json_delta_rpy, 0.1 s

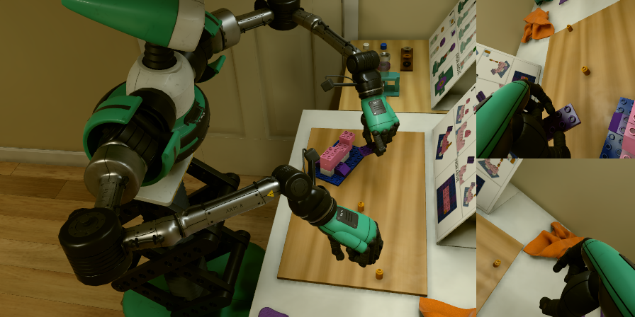R 532 -313 942, 1 0 -100, 100 1 1, 26, tips 15 18 125, 15 75 126, 6 44 74, -10 41 66, -22 39 59. L 543 109 850, 0 0 -100, -47 88 0, 16, tips 17 -25 107, 17 -67 108, 6 -45 63, -10 -43 56, -22 -42 51. Base. Camera 578 -957 1743, -27 72 -64, 96 24 -14

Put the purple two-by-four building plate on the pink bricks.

{"right": {"grip": 0.27}, "left": {"position": {"x": -10.6, "y": 13.7, "z": 2.8}, "rotation": {"roll": 0.2, "pitch": 0.2, "yaw": -8.3}, "grip": 0.01}}
